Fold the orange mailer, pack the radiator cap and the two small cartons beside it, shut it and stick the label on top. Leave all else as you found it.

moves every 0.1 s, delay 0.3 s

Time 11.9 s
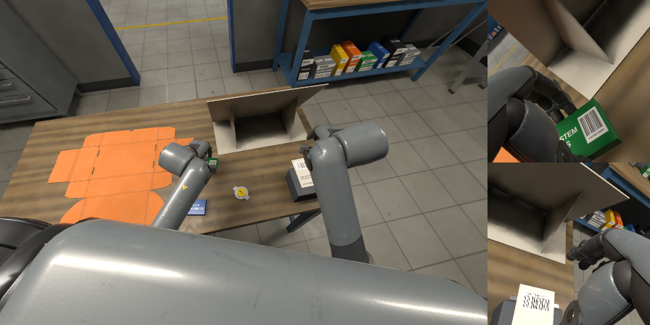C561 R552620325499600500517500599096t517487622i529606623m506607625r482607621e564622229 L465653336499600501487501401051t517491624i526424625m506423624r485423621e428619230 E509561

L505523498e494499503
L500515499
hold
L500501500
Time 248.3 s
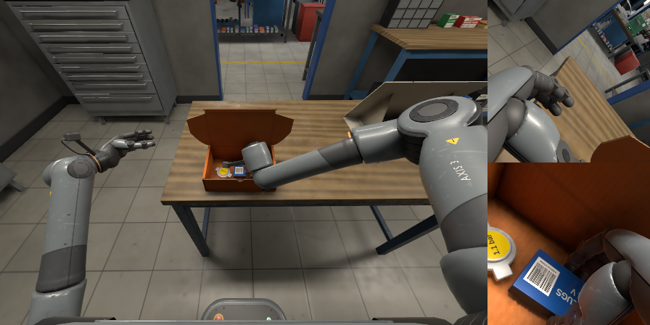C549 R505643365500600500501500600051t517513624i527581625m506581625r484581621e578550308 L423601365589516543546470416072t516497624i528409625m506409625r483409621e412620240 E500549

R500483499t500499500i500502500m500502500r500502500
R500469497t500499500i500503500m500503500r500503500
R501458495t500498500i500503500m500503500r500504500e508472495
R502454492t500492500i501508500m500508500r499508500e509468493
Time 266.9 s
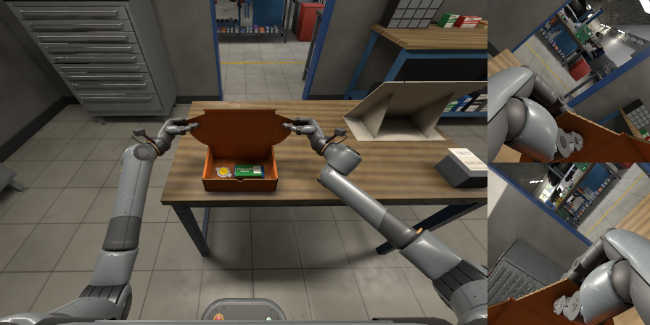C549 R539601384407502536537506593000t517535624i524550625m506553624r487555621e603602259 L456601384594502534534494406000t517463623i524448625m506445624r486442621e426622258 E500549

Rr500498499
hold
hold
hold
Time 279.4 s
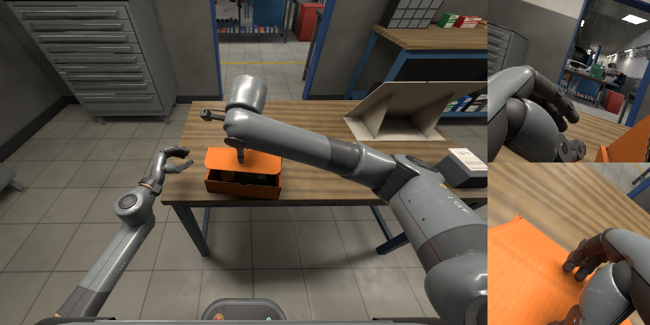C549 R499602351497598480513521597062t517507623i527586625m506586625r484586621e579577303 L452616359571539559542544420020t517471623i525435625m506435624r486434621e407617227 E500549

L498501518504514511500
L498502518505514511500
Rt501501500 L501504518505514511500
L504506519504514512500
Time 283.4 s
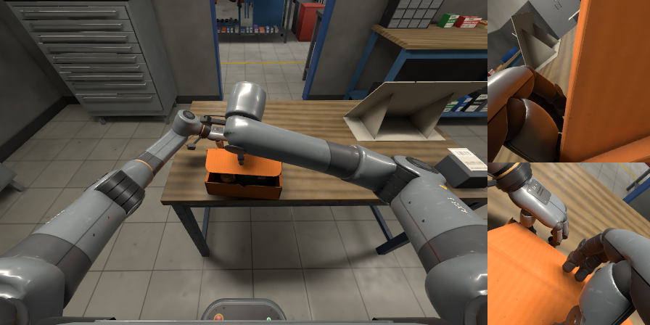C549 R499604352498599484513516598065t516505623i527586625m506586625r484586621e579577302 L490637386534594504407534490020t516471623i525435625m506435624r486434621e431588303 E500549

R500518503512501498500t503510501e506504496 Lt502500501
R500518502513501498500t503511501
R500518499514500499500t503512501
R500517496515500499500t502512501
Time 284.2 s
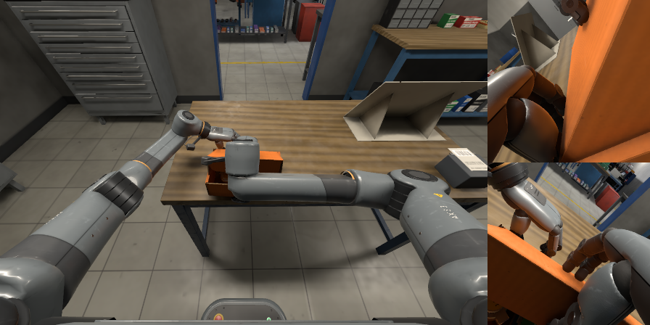C549 R499617354503597523513477597062t518508624i527586625m506587625r484586621e583582298 L490637385534594504407535490021t516472624i525435625m506435624r486434621e430588303 E500549

Rt500503500r500499500 Lt501499499
Rt500502500i500497500m500496499
Rt500501500m500495499 Lt500500499
R500501497498499501500t500495500i500502500m500501499r500505500
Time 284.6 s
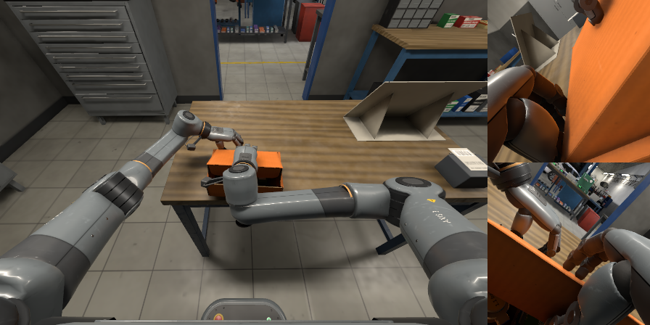C549 R499620351505593537512463592060t518512624i527588625m506589625r484587621e584586296 L490637385534594504407534490020t518472624i525435625m506435624r486434621e430588303 E500549

R501500493495496501500t500492500i500504501m500503500r499507500 L499500500t499501500
R501499492490495501500t499492500i500504501m500503500r499507500e508493499
R501501494486497501500t499495500i500502500m500501500r500502500e504492502
R500502495484499501500t499498500i500499500 Lt499501501
R500502497484500501500t500505500i500499500m500498500r500495500
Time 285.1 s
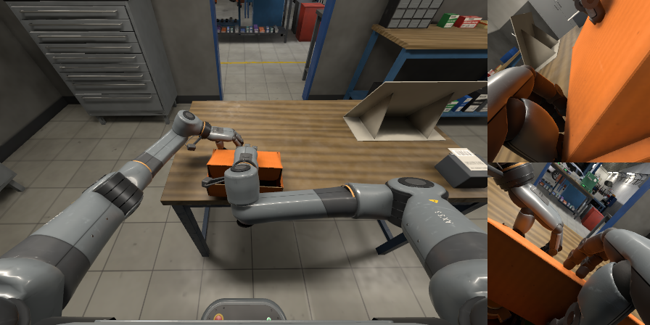C549 R499620350503594534510466593070t518505624i528592625m506592624r483591621e585585296 L490637385534594504407534490020t518471623i525435625m506435624r486434621e430588302 E500549

R499503497483500501500t500508501i500496501m500496501 L500500500
R500504497483500501500t500508501i500496501r500501500 Lt500499500
R500506498483500501500t500507501i500495501m500494501r500502500
R500509498483500501500t500505499i500496500
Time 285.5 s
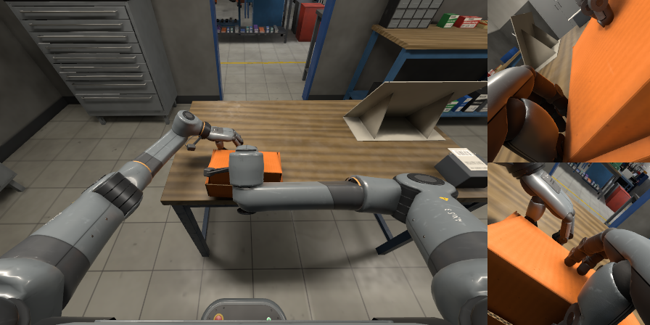C549 R499620347501599513508487599079t517501624i528596625m506597624r483592621e586583297 L490637385534594504407534490021t517472624i525435625m506435624r486434621e430588302 E500549

R500509499487500501500t500505499i500497500
R500507500494500500500t500503500i500497500m500494500
R500505500t499490500i500502500m500499500
R500505499i500503499m500499500
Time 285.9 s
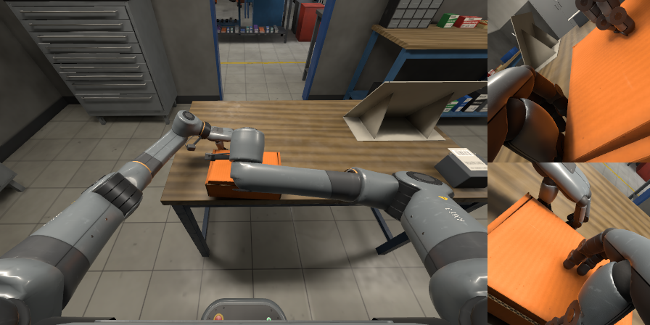C549 R499622346499599488508512599067t517510625i528591625m506595625r483592621e584583298 L490637385534594504407534490020t517472624i525435625m506435624r486434621e429588302 E500549

R500506499i500504499m500501500
hold
Ri500503500
Ri500504500
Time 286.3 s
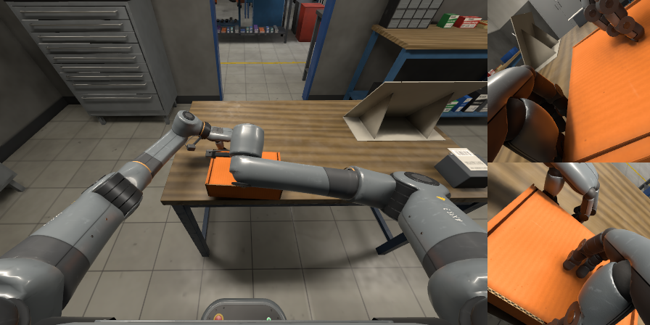C549 R499624346499599484508516598070t517505624i528590625m506592624r483592621e583584298 L490637386534594504407534490020t517472624i525435625m506435624r486434621e429588303 E500549

Rm500501501
R500504501499504499500t500503500i499495500m500494501r500495500 L491497505t500505500i500495500m500495500r500495500
R500502501501512497500t500509500i499489500m500488501r501489500 L475491512t500511500i501489500m500489500r499490500
R501500501503517496500t500510500i499489500m500488500r501489500 L462485513t500516500i501485500m500484500r499488500
R500497501504518496500t500509500i499489500m500488500r501489500e484500506 L456480507t500518500i502483500m500483500r499487500
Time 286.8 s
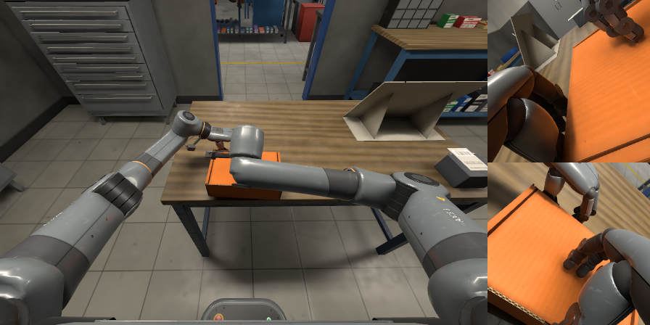C549 R498624346499599484508516598074t516501624i528591625m506592624r483592621e583584298 L490637386534594504407534490020t517472624i525435625m506435624r486434621e429589303 E500549

R499494500504518496500t500509500i499489500m500489500r501489500 L453477501t500513500i501487500m500487500r499487500
R499493500504518495500t500509500i500495500m500495500r500495500e481498508 L453476499r499490500
R499494500504518495500t500509500i500495500m500495500r500495500e481495509 L457478495
R499494501505518496500t501501499i500497499m500497499e483485512 L465479489
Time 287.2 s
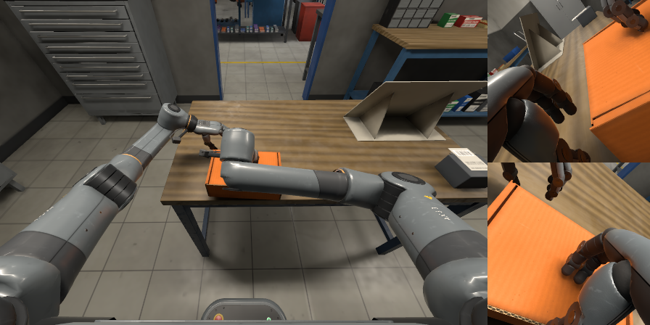C549 R499624345500599488530511595052t516511624i527579625m506580625r484580621e578585299 L476631389534594504407534490051t517487624i527419625m506419625r485422621e426583304 E500549

R499495501505518496500t501504499i499494499m500495499e486466518 L474482478499500501500
R500495500504518495500t500501500i500499500m500499500e485453521 L485484466499500502500e462513469
R500494500504518495500t500505499i500499500e482452518 L493486456499501502500
R499494501504518496500t500501500i500502500e479457513 L497487451499501502500
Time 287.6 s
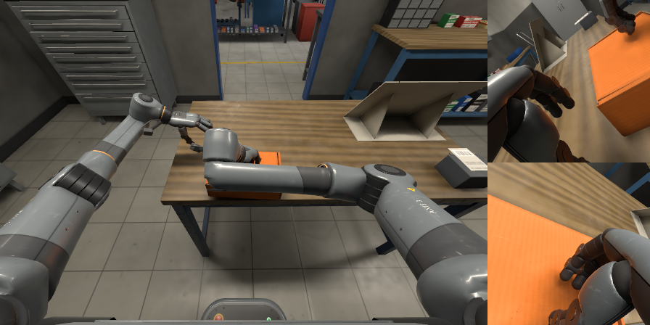C549 R498622346504600493552504585036t516520624i526572625m506573625r485573621e570582303 L459622388534594504407534490065t517494624i527412625m506412625r484412621e414581301 E500549

R499494501504518496500e476462509 L499488449
R499494501504518496500e474467506 L500488449499501501500
R499494501504518496500e475472503 L500488449499501502500
R499494500504517496500e474474501 L500487449e485498479
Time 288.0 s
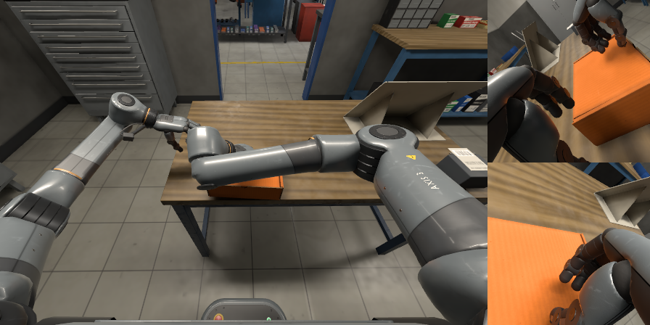C549 R499619347511599499576492565030t517523623i526570624m506571625r485572621e563562311 L452614370530595504405531490066t517494624i527412625m506412625r484412621e397586286 E500549

R499495500504517496500e473477499 L500488449499501501500e478491461
R499495501504518496500e473481497 L499488449499500501500e477484459
R499494501504517496500e475483496 L500490460499500501500
R500495501504517495500e474487495 L500496482
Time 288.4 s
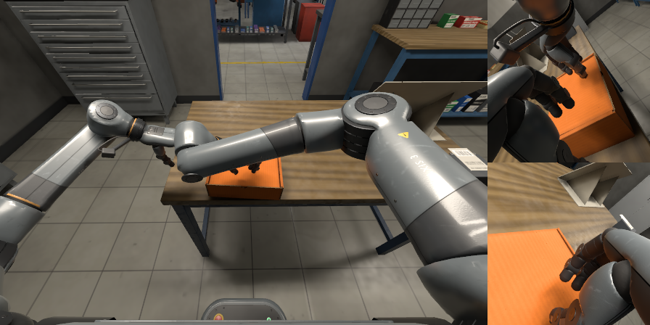C549 R499617347517598502590483541032t517522623i526571624m506571625r485572621e552549313 L452609347527596503404527491066t517494624i527412625m506412624r484412621e385586268 E500549

R509496505503508497500e487480496
R524496509501494500500e513470498 L501501502
R535496510499484501500e532470499
R537496508499481501500e540479499
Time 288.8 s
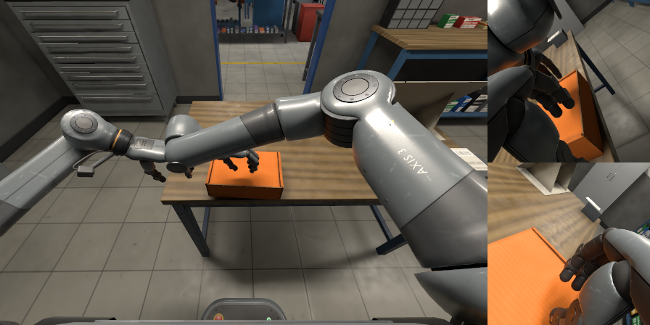C549 R499614348525597503596475514032t517522623i526571624m506571625r485572621e540541312 L451605331525597504404525491066t517494624i527412625m506412625r484412621e378581256 E500549

R535496508499481502500e541483497
R533496510499481502500e542482493 L499500500
R533497511499481501500
R534497510499481501500
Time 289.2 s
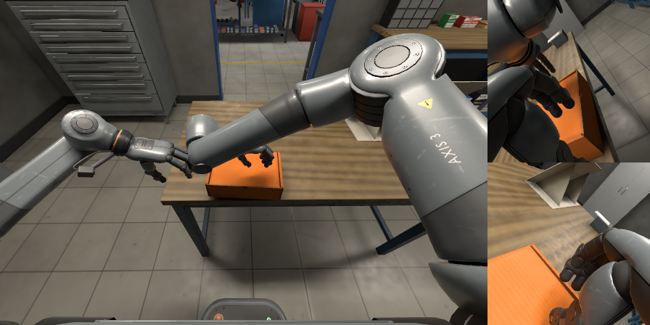C549 R511613351523597507592476531032t517522623i526571624m506571625r485572621e551530311 L451605331526597503404526491066t517494624i527412625m506412624r484412621e378581255 E500549

R535496510499481501500
R536496509499481502500
R536496509500481502500e544490477
R535497510500481502500e542492474
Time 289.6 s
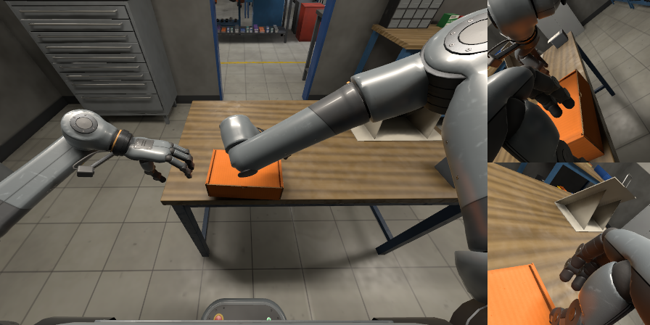C549 R526611356518598512579478557032t517522623i526571624m506571625r485572621e570523306 L451605331526597503404526491066t517494624i527412625m506412625r484412621e378581255 E500549

R536497509499482502500e546501470
R539498506499482501500e551513465
R542499502500487499500e545515465
R545500500502498497500e531514473
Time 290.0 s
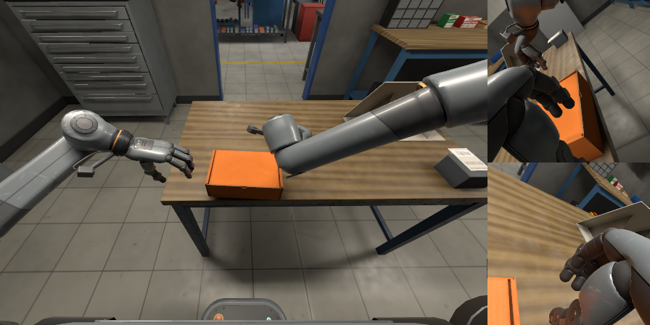C549 R541610360512598515560481578032t517522623i526571624m506571625r485572621e589519296 L451605331526597503404526491066t517494624i527412625m506412625r484412621e378581255 E500549

R546502497502507494500e522513480
R547503494502510493500e517511482
R549504492503511493500e516510481
R552504491503511493500e516511480
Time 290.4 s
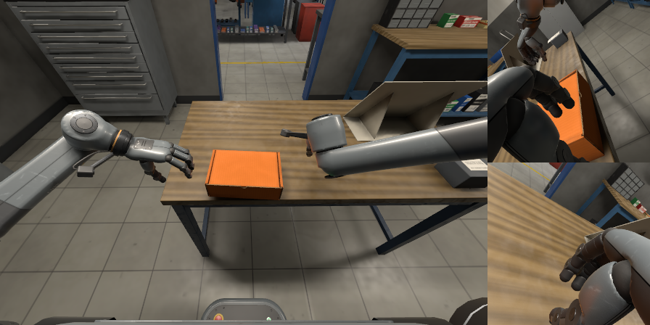C549 R559609362511598517545480587032t517522623i526571624m506571625r485572621e607525282 L451605331526597503404526491066t517494624i527412625m506412625r484412621e377581255 E500549

R552504490503510492500e513508481
R551504490503510492500e512508481
R550504491503510493500e511509481
R551504491502511493500
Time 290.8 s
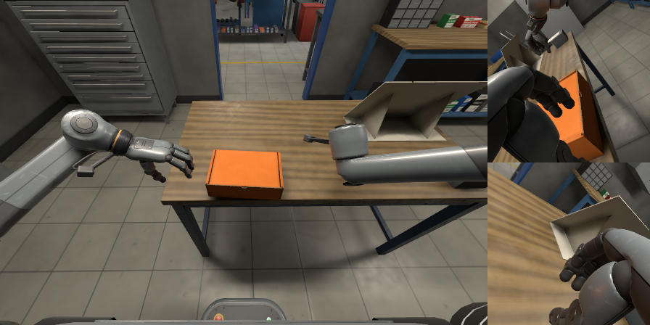C549 R582611358524596517556472578032t517522623i526571624m506571625r485572621e615529273 L451605331526597503404526491066t517494624i527412625m506412624r484412621e378581255 E500549

R551504491502511492500
R551504491503510492500
R551504491503510493500
R551504491502510493500
